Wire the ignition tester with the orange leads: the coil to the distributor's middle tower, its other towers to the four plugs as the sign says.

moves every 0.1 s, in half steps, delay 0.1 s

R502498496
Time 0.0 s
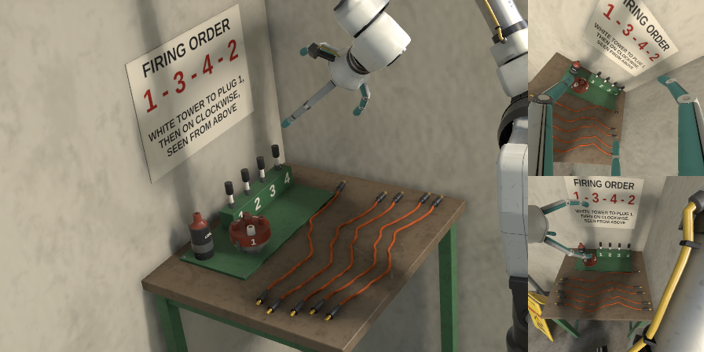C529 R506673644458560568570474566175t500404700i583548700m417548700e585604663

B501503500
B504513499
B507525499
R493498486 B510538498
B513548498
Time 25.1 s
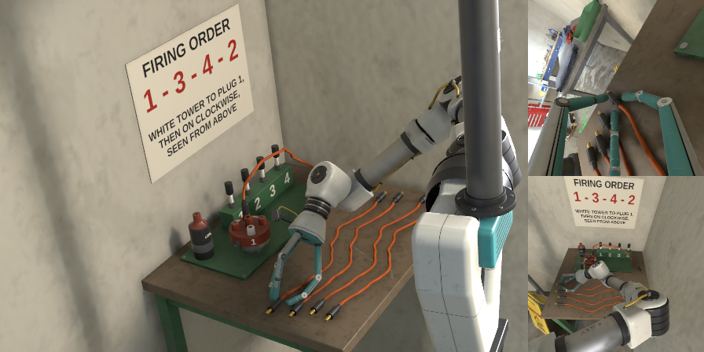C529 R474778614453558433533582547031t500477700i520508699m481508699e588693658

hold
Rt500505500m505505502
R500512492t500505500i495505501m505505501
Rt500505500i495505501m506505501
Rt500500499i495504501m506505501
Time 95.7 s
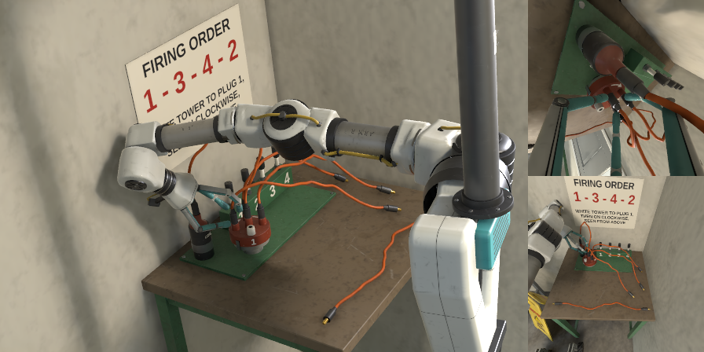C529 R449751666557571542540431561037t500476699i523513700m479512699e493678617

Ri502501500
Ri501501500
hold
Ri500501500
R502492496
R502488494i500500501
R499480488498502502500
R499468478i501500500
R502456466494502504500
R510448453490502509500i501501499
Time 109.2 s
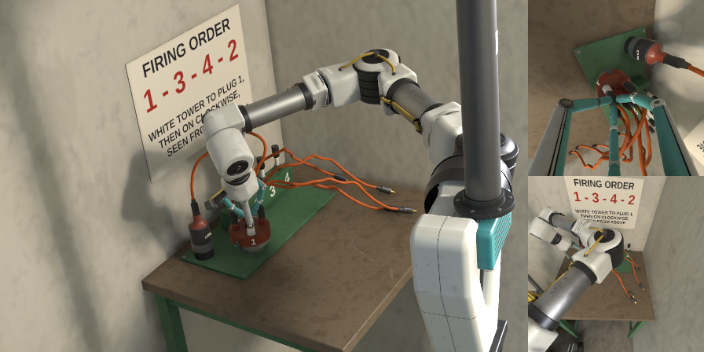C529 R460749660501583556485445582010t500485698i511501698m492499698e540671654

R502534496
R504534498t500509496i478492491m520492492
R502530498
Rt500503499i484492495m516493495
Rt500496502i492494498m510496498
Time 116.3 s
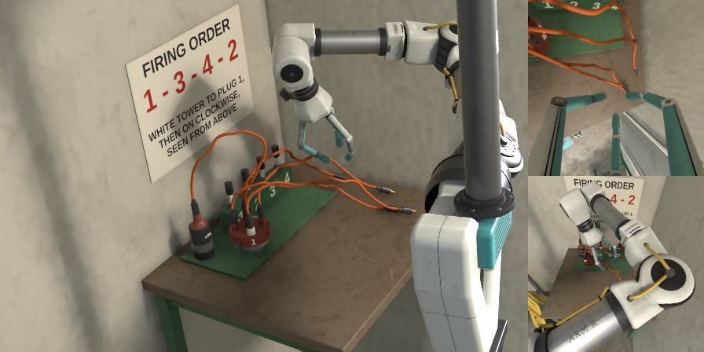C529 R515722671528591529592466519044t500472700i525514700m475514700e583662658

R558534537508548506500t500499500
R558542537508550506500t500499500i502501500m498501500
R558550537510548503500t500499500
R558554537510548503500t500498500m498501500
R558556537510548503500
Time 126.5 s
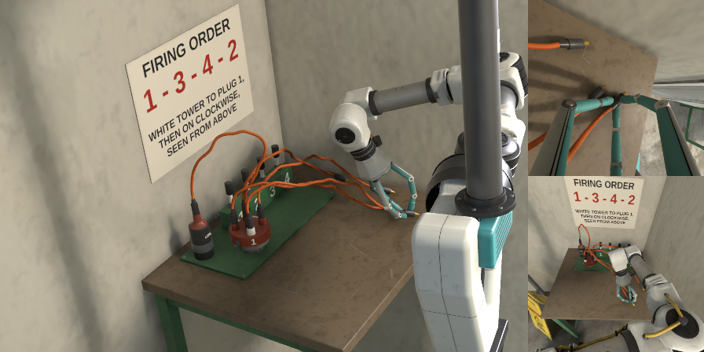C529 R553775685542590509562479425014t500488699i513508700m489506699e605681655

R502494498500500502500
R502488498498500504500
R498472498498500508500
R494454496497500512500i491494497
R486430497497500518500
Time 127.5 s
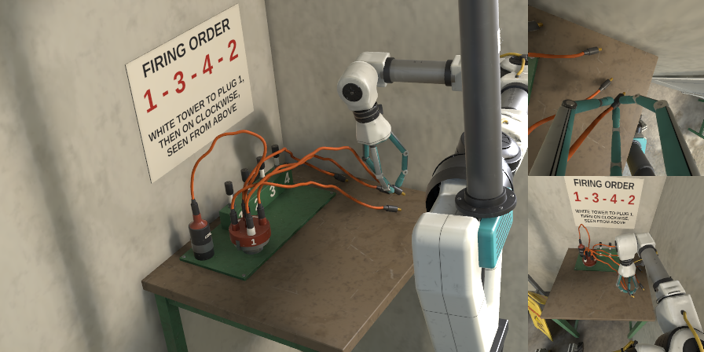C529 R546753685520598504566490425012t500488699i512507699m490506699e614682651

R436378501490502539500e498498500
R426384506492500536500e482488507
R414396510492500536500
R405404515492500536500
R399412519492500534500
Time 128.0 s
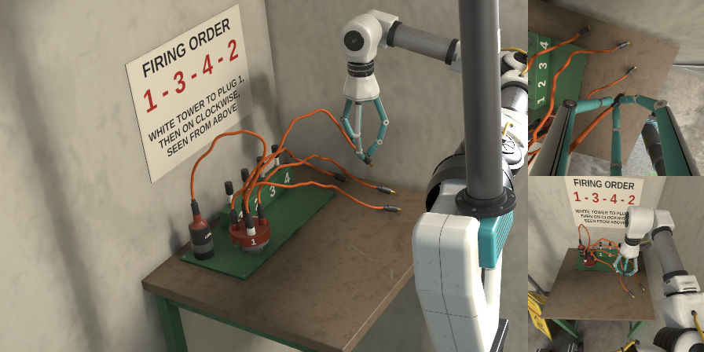C529 R529730686493600498567503425012t500488699i512507699m490506699e613681651

R393420522494502534500
R387432520494502532500
R383446518494500530500
R377462516495500528500
R371478517495500524500e429466514
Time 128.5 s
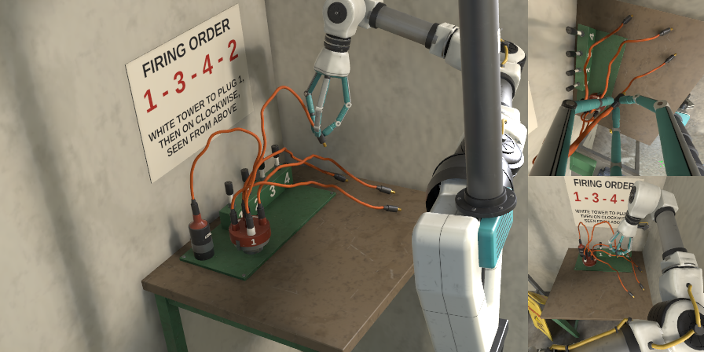C529 R507716690472596493564513425012t500488699i512507699m490506699e602674655

R367490515495500522500e421470514
R365496515497502522500
R364504513497502522500i492496497m507493497
R368512511497502522500i492497497
R376522510497500520500
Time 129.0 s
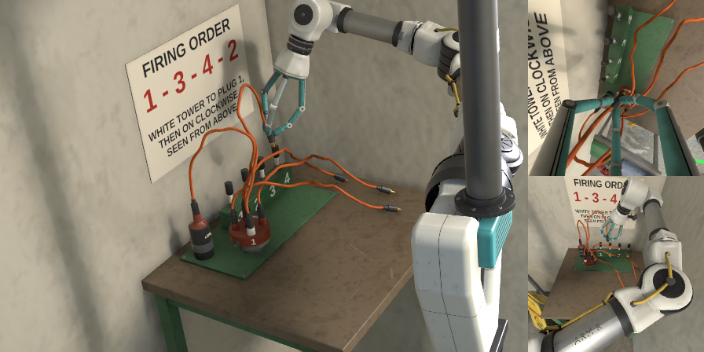C529 R475714694456589489561521424012t500488699i512507699m490506699e585668659

R388536510497500516500
R406552507499500512500
R422564504499502510500
R442568503500502508500
R460566502500502506500
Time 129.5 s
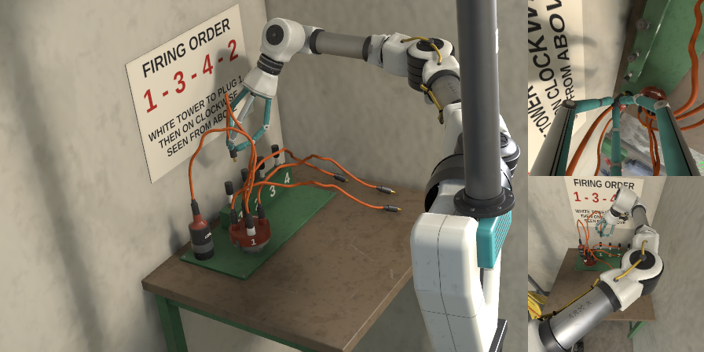C529 R454722697448585487560525424012t500488699i512507699m490506699e569670659

R476554499
R490542497
R496526496
R500516496e494506500
Re496502498
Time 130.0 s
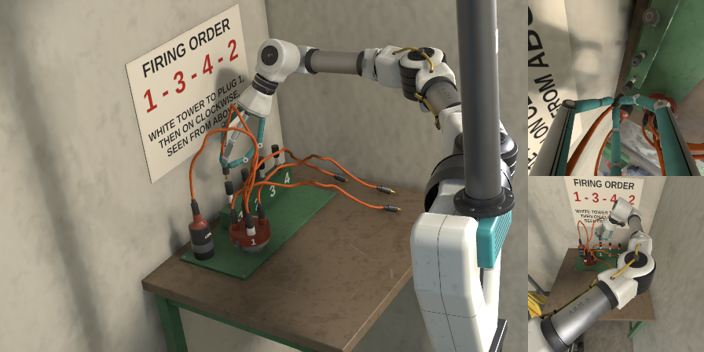C529 R448734697446583487558526423012t500488699i511507699m490506699e565675660

hold
hold
hold
Ri494496498m507493497
hold
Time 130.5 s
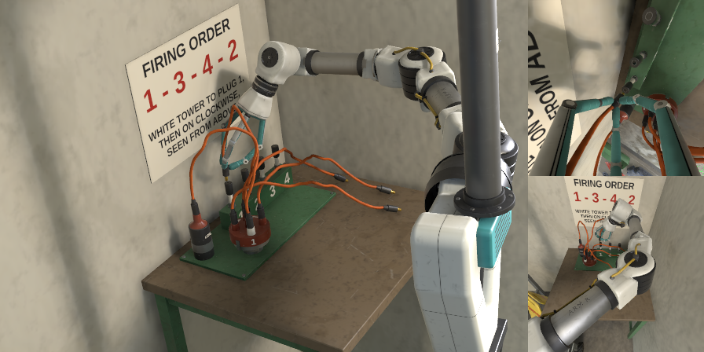C529 R448735697446583488558527423012t500488699i511507699m490506699e565675660

hold
hold
R502494496
hold
hold
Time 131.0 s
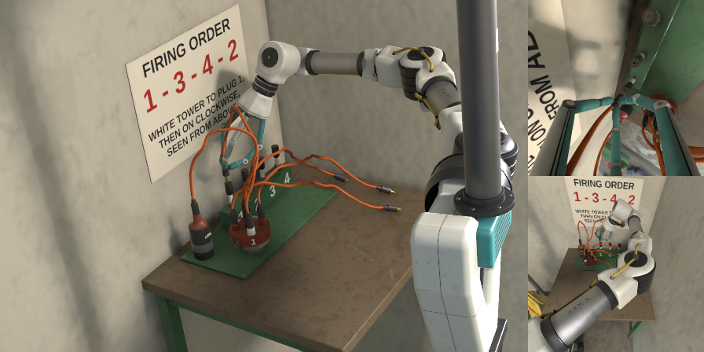C529 R448735697446583488558527423011t500488699i511507699m490506699e565675660

R502496494
Ri494497499m506492497
hold
hold
hold
hold
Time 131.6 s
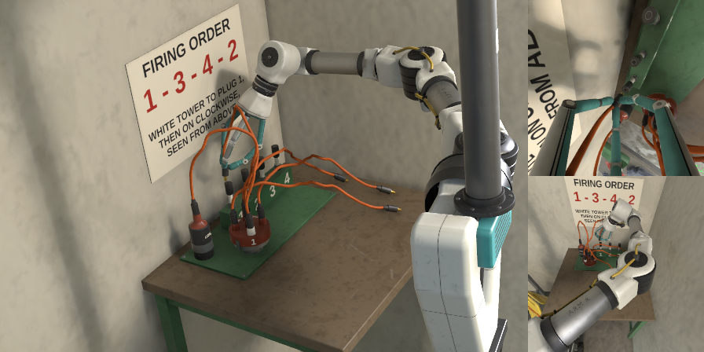C529 R448734697446583488558527423011t500488699i511507700m490506699e565675660

R500496496504500494500
R498496496507500488500
R494496496511500481500
R496498494511500479500
R498496496509500486500
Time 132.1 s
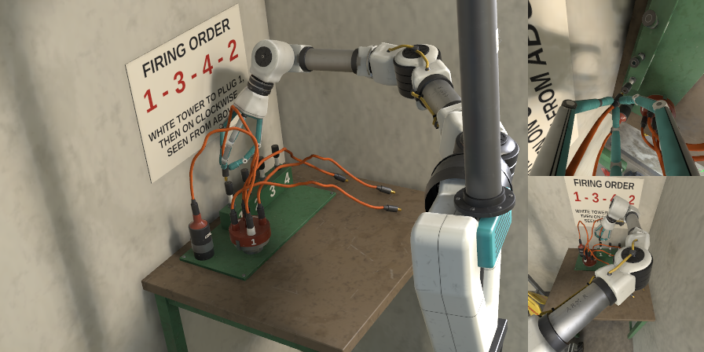C529 R448735697452587491560525424011t500488699i511507700m490506699e562673659

R500496496506500492500
hold
hold
hold
hold
R504500496
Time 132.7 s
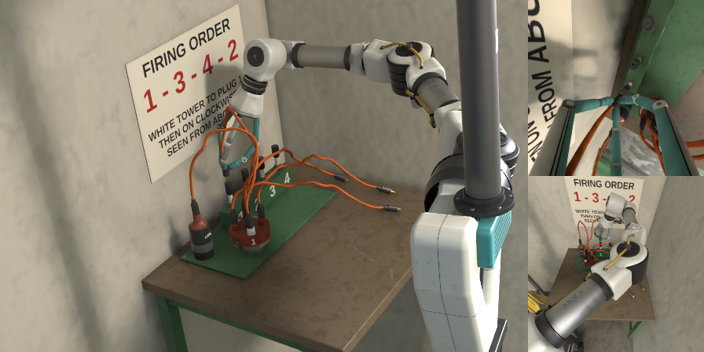C529 R448735698456590493561525425011t500488699i511507700m490506699e559671659

R504504496
R504506496
R502508496
R502508496
R502508496
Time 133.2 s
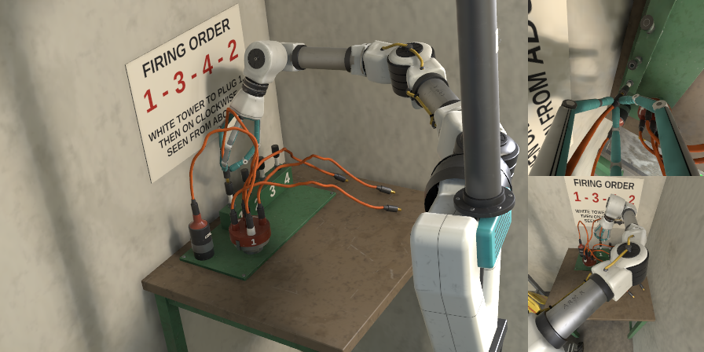C529 R448737697456590493562524425011t500488699i511507700m490506699e559671659

R502506496
R502506496
hold
Rt500508497i495497497
hold
hold
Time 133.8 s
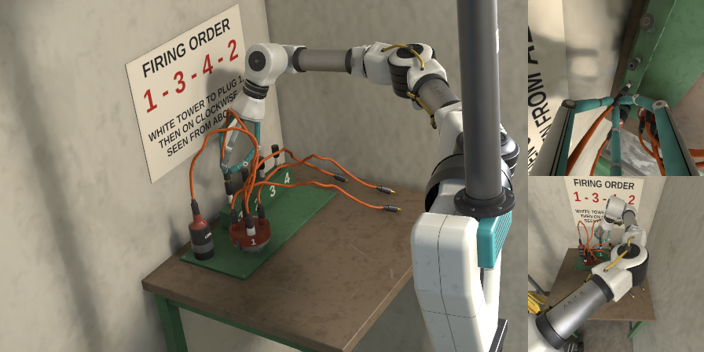C529 R448738697456589493561525425011t500488699i511506699m490505699e559672659

R502502496
hold
R502504496
R502506496
R502512496
R504518498
R504526498
R506530498
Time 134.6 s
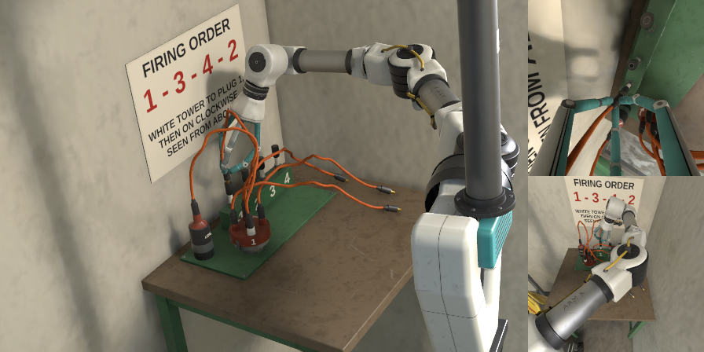C529 R448738697456589494561525425011t500488699i511506699m490505699e559672659

R504530498i496498499
R506536498
R508540498
R508542500t500510498i494497498m510498498
R508540500
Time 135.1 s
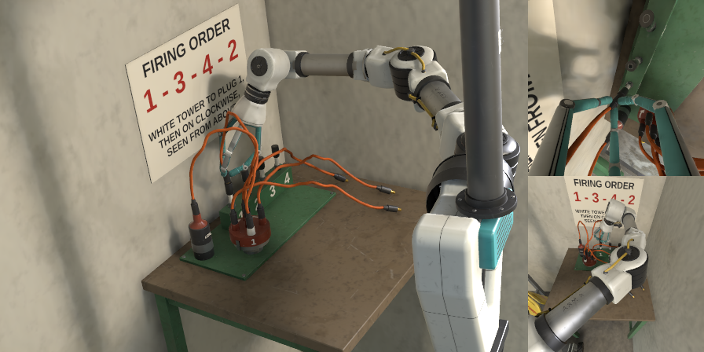C529 R448740697454589494561526425013t500485699i509505698m487503698e560674659

R504530500t500512497i495496499m515496496
Rt500512496i495496499m517493494
Rt500513496i494495499m519491493
Rt500515495i493495498m520490492
Rt500516495i492494498m521490492
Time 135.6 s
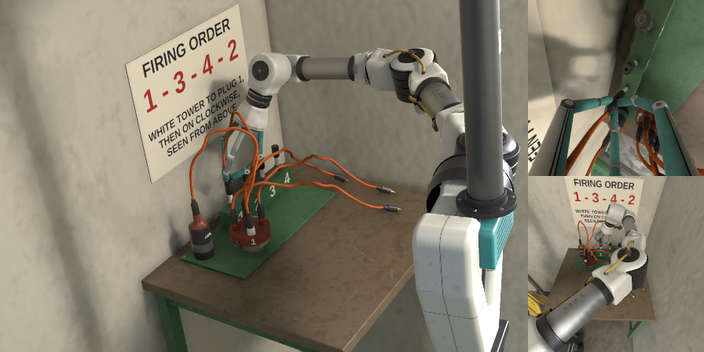C529 R449744698455589494561525425012t500486700i506504696m486505699e560675659

Rt500517494i490493497m522489491
R502518496t500518494i489493497m523488491
R502522496i488492496m524487490
R502524496
R502526496t500519493i486491495m524490491
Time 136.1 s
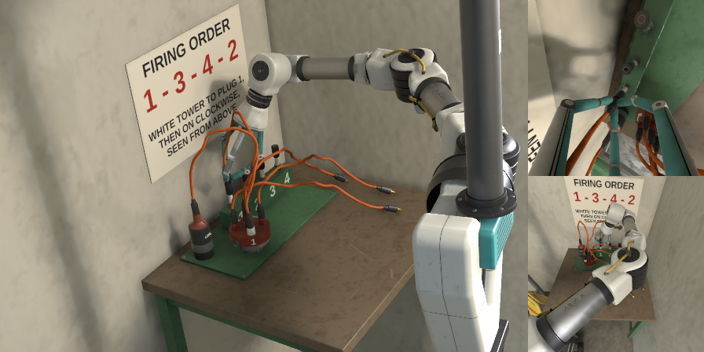C529 R449744698455589494561525425011t500486699i506504696m486504699e560675659

hold
hold
R500518496
R498510496
R498502496
R498498496t500514495i490493496m518492493
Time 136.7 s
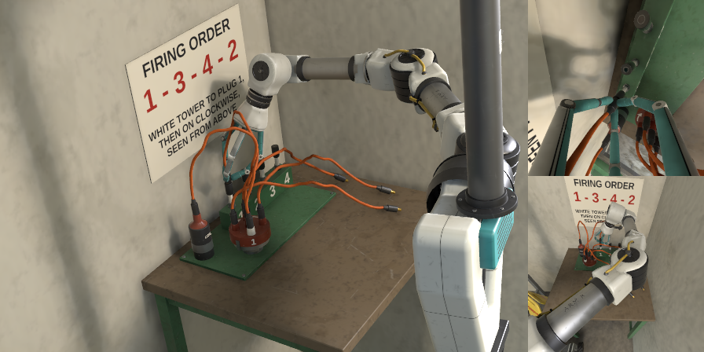C529 R449744698455589494561525425011t500487699i506505696m486505699e560675659

R500498494t500504499i496497499m506497499
R500498494t500499500i500499499m499499500
Rt500498500i501500500m499500500
Rt500498500m498500500
Rt500498500i502501501m498501500
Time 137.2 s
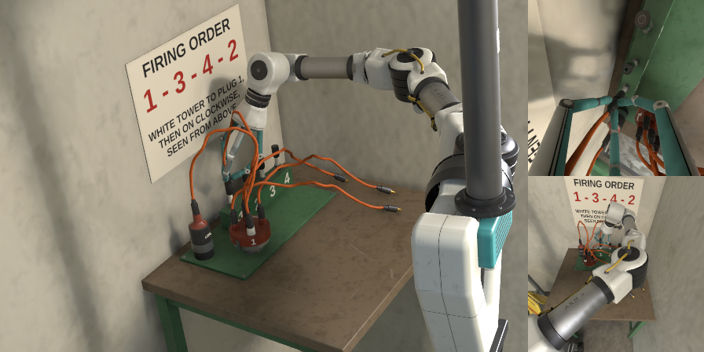C529 R449744698456590493561525425014t500484699i507505696m484505700e559675659

Rt500495500i507504501m495503500
Rt500493500i512507502m496505500
Ri513507503
Ri507503502m499503500
hold
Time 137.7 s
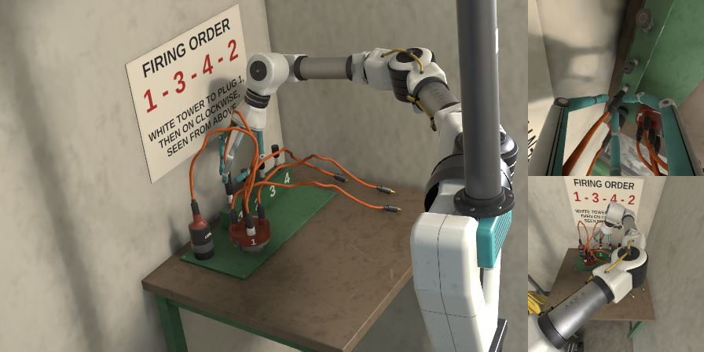C529 R448744697456590493562525425033t500477699i520512699m480510700e559674659

Rm500501500
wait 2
R500492496
R500486498
R498478498
R498472496
R496472496
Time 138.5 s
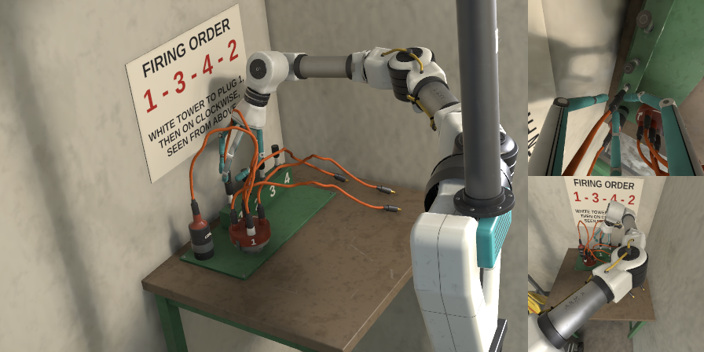C529 R448742698456590493561524425034t500476699i520512699m480511700e559674659

R498472496
R500476496
Rt500505500i496498500m505498500
hold
Rt500505500m505498500
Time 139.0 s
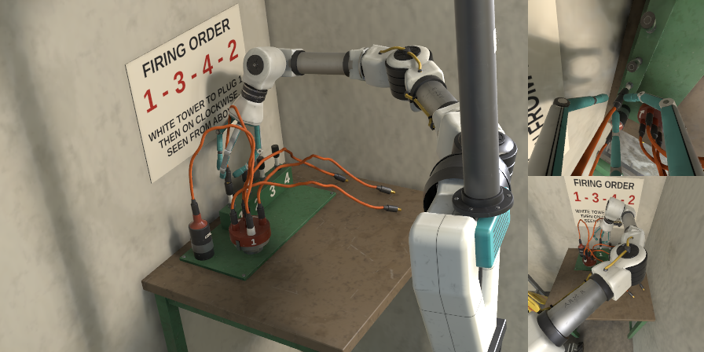C529 R447740698457590494562524425032t500477699i520511699m480511700e559673659

Rt500505500i496498500m505497500
Rt500505500i501500500m505497500
Rt500505500m505497500
Rt500505500m505497500
Rt500505500m505497500
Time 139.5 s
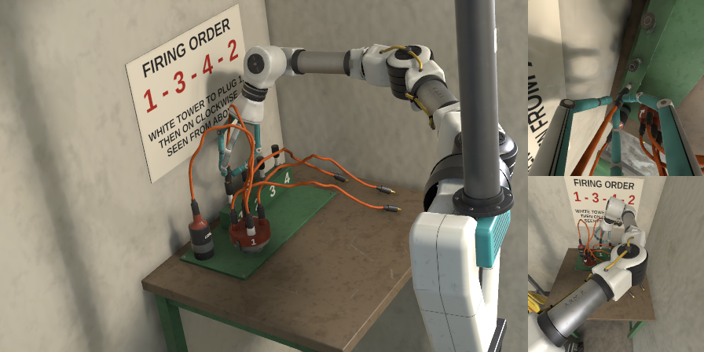C529 R447739698456590494561525425019t500486699i518510700m489507700e559673659

Rt500505500m505497500
R504490496t500505500i499500500m501499499
Rt500503498i494497498m506496497
Rt500510496i484491495m516491493
Rt500517492i475486490m525486488
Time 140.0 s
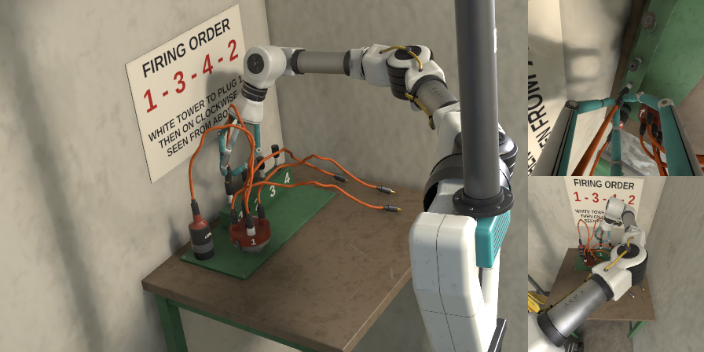C529 R447739698456590494561525425013t500492700i519510699m492505700e559673659

Rt500519492i474486489m526486487
Ri473486489
hold
Rm525488488
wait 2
R502492496502500496500t500516493i475487490m524489488
R498494494503500490500t500515494i476488491m523490489
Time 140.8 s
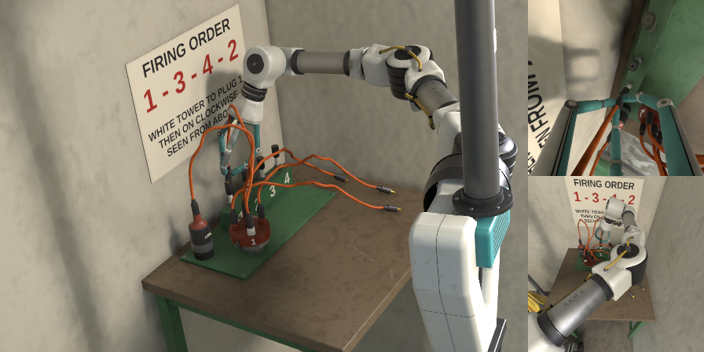C529 R447739698456590494562525425009t500493698i517509699m494503699e559673659

R494498494505500484500i477488491m522491490
R492504494505500482500t500511496i481490493m518493492
R494510492505500486500t500508497i484492495m515495494
R498518494t500509497m516494494
R502526496t500511496i481491494m518493493
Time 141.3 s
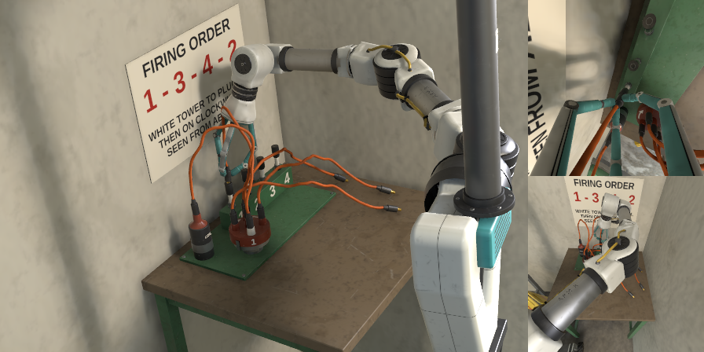C529 R446740697465594496564521426010t500493698i518509699m494503699e551671657

R504532498t500513496i479490493m519492492
R504538498t500513495i478490492m521492491
R504544500e494516500
R504550500t500514494i479490493m520490491
R504554500
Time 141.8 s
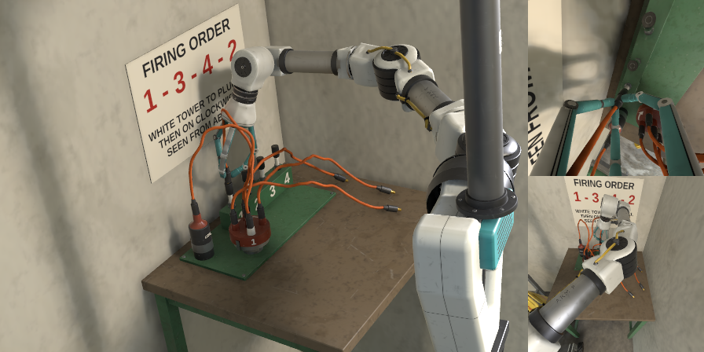C529 R446741697465594497564522426009t500492698i517508697m494502698e551671657

R504552500
R506552500
R506552500
hold
hold
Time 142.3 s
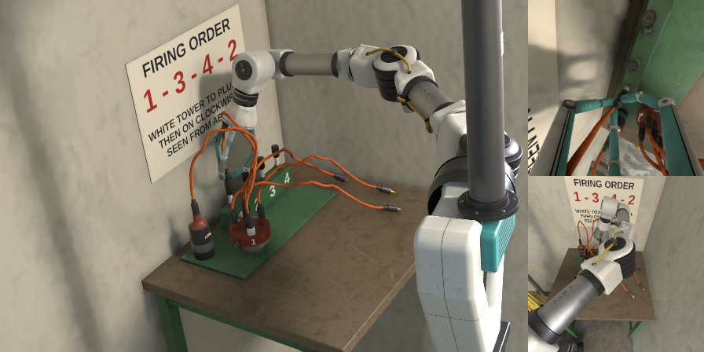C529 R446743697464593498563522426010t500490698i516506695m493499698e550672657

hold
R504542500
R504532500
R502518500
R502506500
R502498500
R502494500t500512496i486493497m516495494
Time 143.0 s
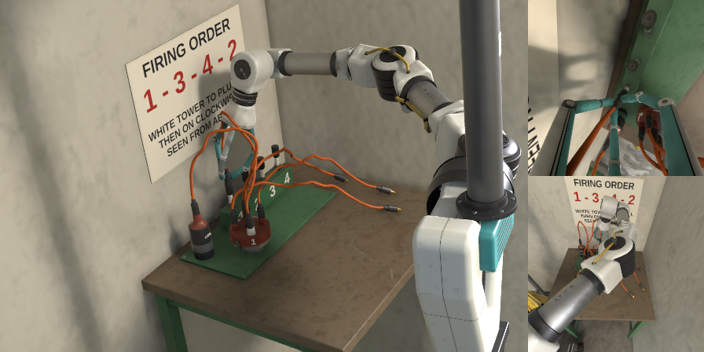C529 R446743697465594497564522426010t500491698i516507696m493499698e550671657

R504494498t500503499i495497499m505497498
Rt500498500i500499499m499499499
Rt500497500i501499499m499499499
Rt500497500i501499500m499500499
Rt500497500i502500500m499500499
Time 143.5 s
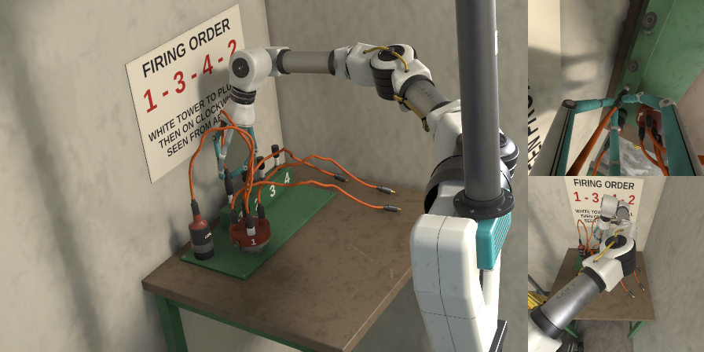C529 R446742697466594497564520426013t500490698i517509696m491501699e550671657

Rt500492500i506503501m495503500
Rt500491501i508506502m488509501
Rt500492501m490510501
Rt500495501i503503502m494507501
Ri500501501
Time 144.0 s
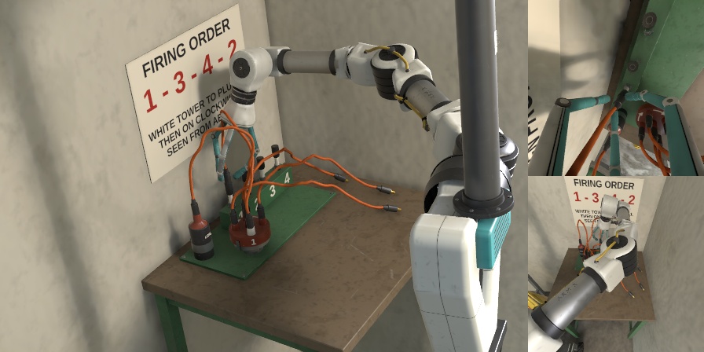C529 R446742697466594497564521426034t500479699i525514698m480509699e551671657

Ri498499501
Ri497499500
Ri496498500
Ri496498500
hold
hold
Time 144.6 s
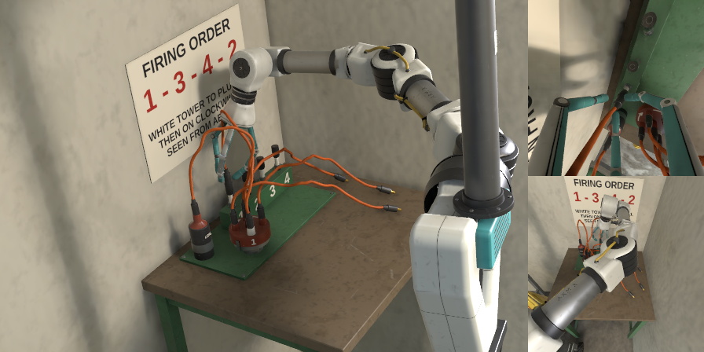C529 R446742697466594497564521426034t500477699i521512699m479511700e551671657

R504492496
R508488498
R520478499
R532470500500500498500
R550456503
R564442505500500496500
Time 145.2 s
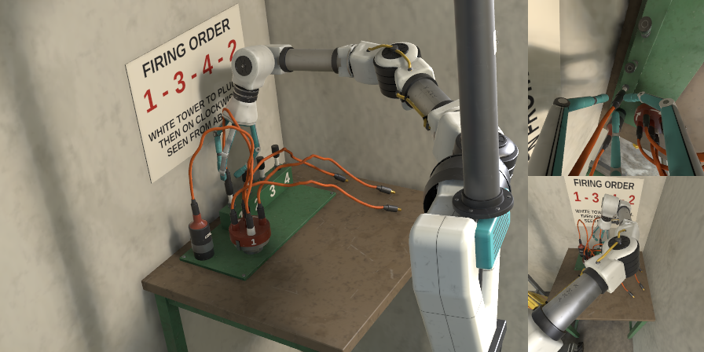C529 R448741698466594497564520426034t500477699i520512699m479511700e553670657

R579432508500500492500
R585434512501502486500
R589434515501502478500
R593434517502504470500t500499500i501501500m500501500
R599442519502504464500
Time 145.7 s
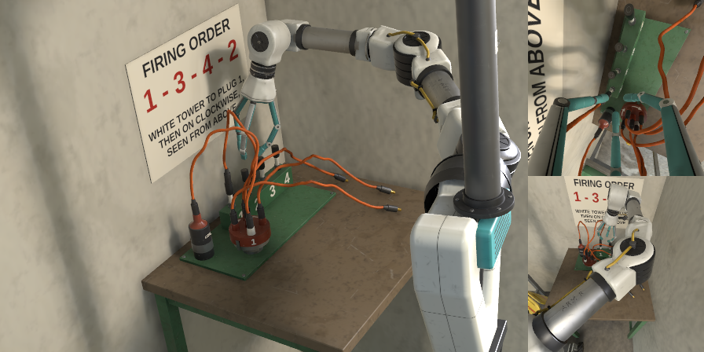C529 R464728700472596497565517426034t500477699i520512699m479511700e563665658

R603454521504504460500t500497500i502501500m498501500e489460491
R613474522504506458500m498501500
R621488526504506458500t500497500i502501500m497501500
R626504528506506458500i502501500
R626514528506504460500t500497500i503502500m498502500
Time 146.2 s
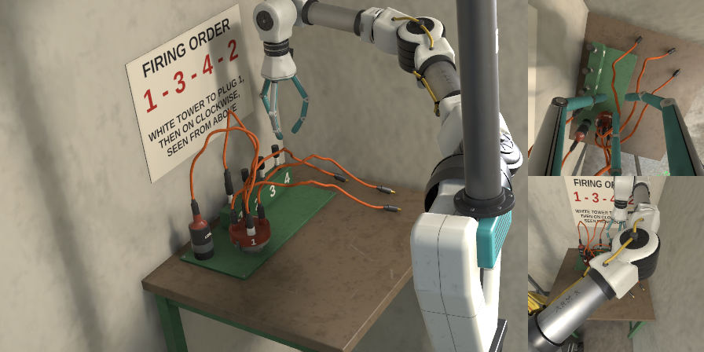C529 R488720706499600500564501423039t500474699i522513699m477513700e564657657

R621526526504504462500
R617540522504504464500t500497500i503501500m498502500
R611558520504506466500i502501500m498501500
R603574519504504468500t500498500i502501500m497501500
R597586517505504472500t500498500i502501500
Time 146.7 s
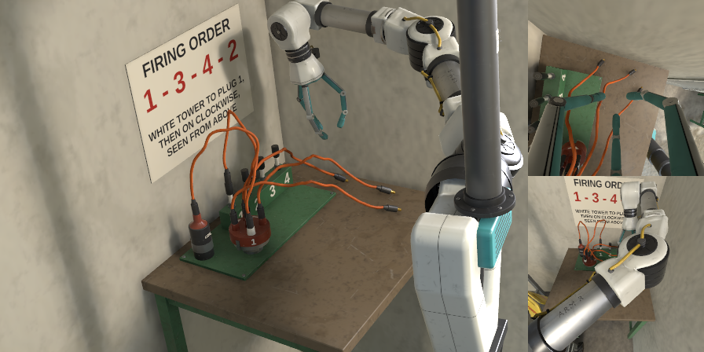C529 R512726711523597502560487421047t500470699i526515699m475515700e570659658

R589592513505504474500t500498500i502501500m498501500
R577594512505504478500
R565594511505502480500t500499500
R549590509503502486500e496546506
R536584508501502490500e490546505
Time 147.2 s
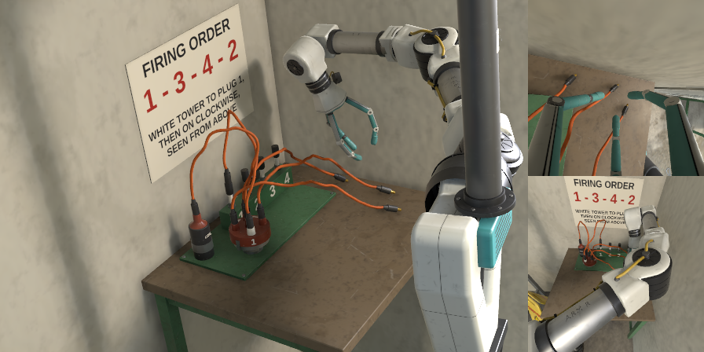C529 R534746716543590504554478419052t500467699i528516699m472516700e574666659

R526572507502502494500
R518558505
R510540501
R506526498
hold
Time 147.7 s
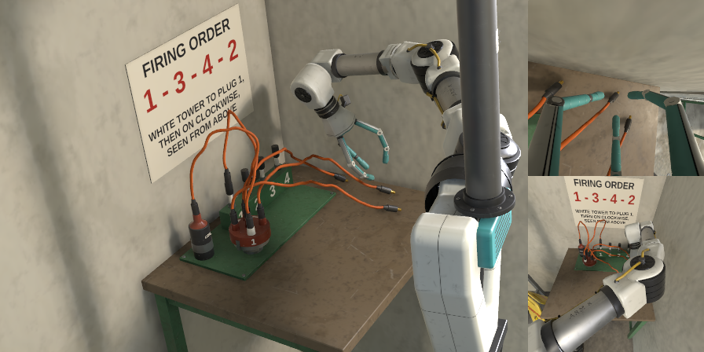C529 R539760718548587505552476418053t500467699i528516699m472516700e573673660

hold
hold
hold
R504504496t500502500i497499500m503498499
R506514494t500506499i492496499m509495498
R510530491t500504500i496498500m505497500
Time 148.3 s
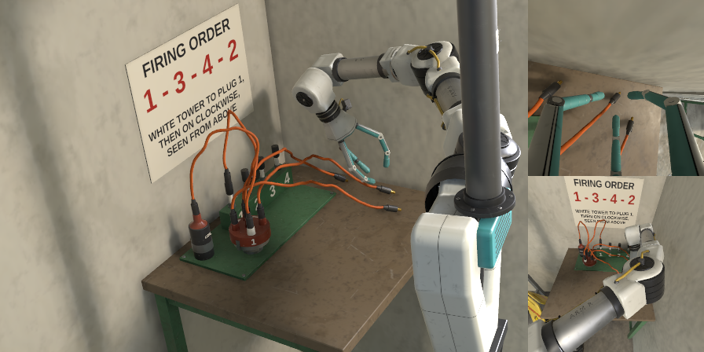C529 R540764718548588505552476418050t500468699i527516699m473515699e573673660

R513542489t500504500i496498500m503498500
R511548489t500503501i498498501m501499501
R510544491t500504500
R506534494i496498499m504498499
R502522496500500500500t500508498i490495497m510494497
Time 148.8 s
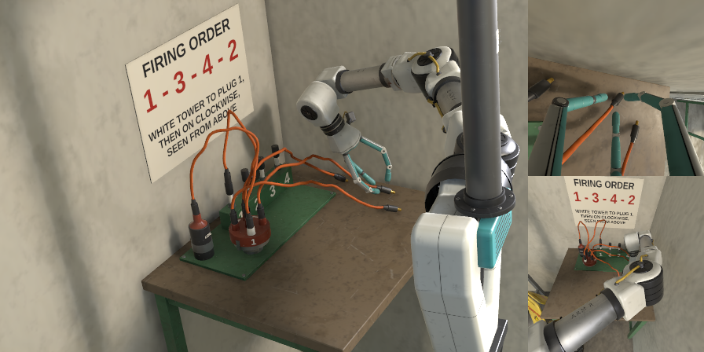C529 R542773717548588505552476418036t500475699i521512700m479512699e573676660

Rt500501500i500501500m500501500
Ri503501501m497502501
hold
Rt500502501i498499501m501499501
Rt500504500i496498500m503498500
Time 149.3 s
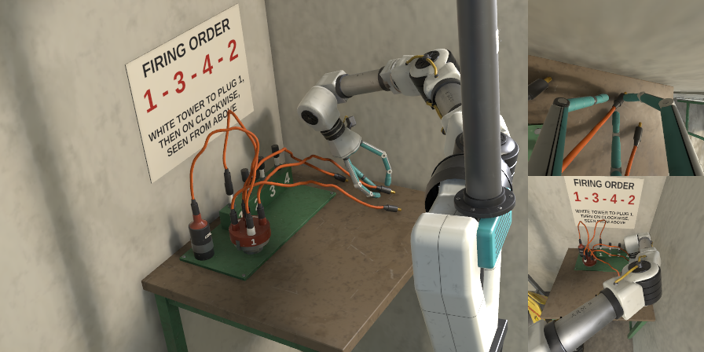C529 R542775717548587505552476418034t500477699i520511699m480512699e572678660

Rt500505500m504498500
Rt500506500i495497500m504498500
Ri500499500m504498500
Rt500505500i501500500m504498500
Rt500505500m504498500
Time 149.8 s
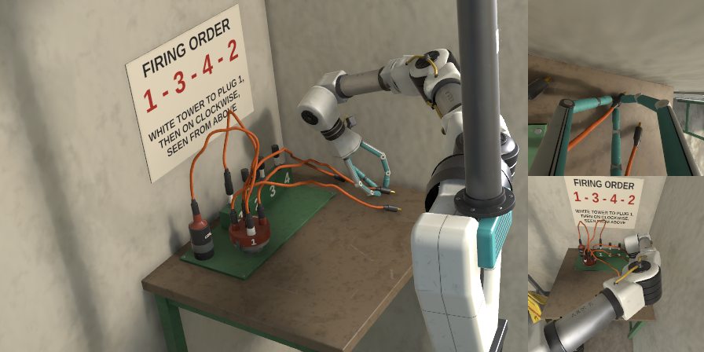C529 R542775717548587505552476418020t500485700i515508700m486508699e572678660

Rt500505500m504498500
Rt500505500m504498500
Rt500505500m504497500
Rt500501500m504497500
Rt500503498i495497498m504497498
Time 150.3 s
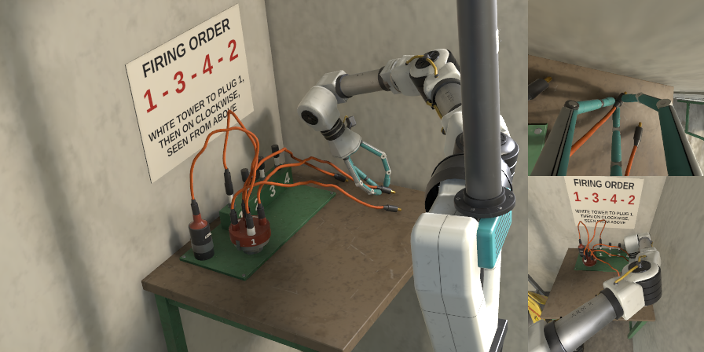C529 R542775717548587505552476418014t500491700i517510700m490506700e572678660

Rt500507497i490494497m509494496
Rt500512495i486492495m512493494
Rt500509497i490494497m510494496
Rt500508497
hold
